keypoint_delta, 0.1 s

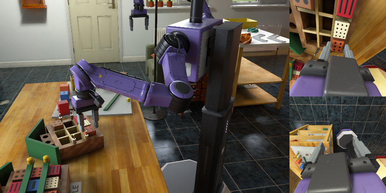R -36 318 1753, 0 100 0, 94 0 35, 94. L -208 510 838, 0 100 0, 85 0 53, 44. Base. Camera 596, 0 42 91, 100 0 0

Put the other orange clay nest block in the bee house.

R500500500 L483472535501500499500500501 B500500500
